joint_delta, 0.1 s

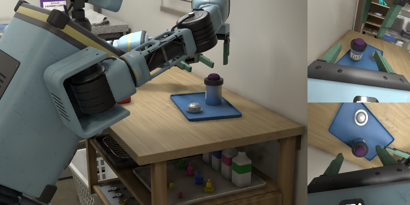R joints 144 2 -91 53 -75 101 18, 611 -15 166, 0 0 -100, -56 83 0, 90. L joints 113 40 -75 79 -30 51 -74, 632 80 122, 7 -98 -21, -100 -7 0, 90. Torso joints 267. Base. Camera -386 -1380 543, 47 83 -30, 87 -50 -2

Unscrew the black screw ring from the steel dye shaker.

R497486487472508493701500 L470478499497489476480500
